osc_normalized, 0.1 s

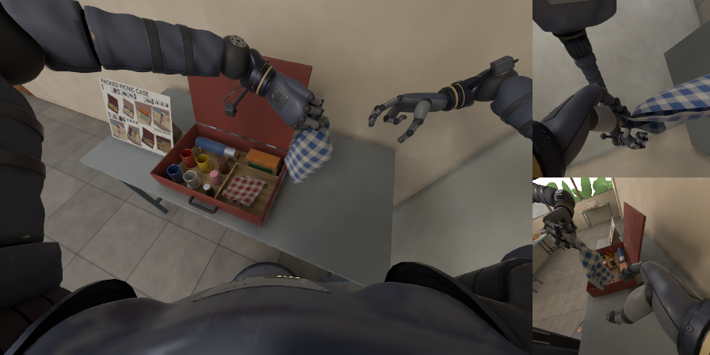R 473 -357 381, -50 61 -62, 78 63 0, 71, tips 15 4 125, 23 90 125, 6 89 125, -10 41 66, -21 39 59. L 447 -142 442, 21 -84 -50, 97 24 0, 0, tips 13 -41 124, 24 -47 125, 7 -53 126, -10 -43 56, -22 -42 51. Base. Head -3 58. Camera 119 -4 727, 53 -3 -85, -5 -100 0

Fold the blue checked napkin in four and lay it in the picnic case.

[-0.006, 0.005, -0.002, 0.014, 0.000, 0.028, -0.40, 0.001, 0.016, 0.003, -0.002, -0.024, -0.004, -0.001, -0.023, -0.003, 0.000, 0.000, 0.000, 0.000, 0.000, 0.000, -0.012, 0.012, -0.002, 0.014, 0.000, -0.028, 1.00, 0.000, 0.000, 0.000, 0.000, 0.000, 0.000, 0.000, 0.000, 0.000, 0.000, 0.000, 0.000, 0.000, 0.000, 0.000, 0.000, 0.000, 0.000, 0.000, 0.000]
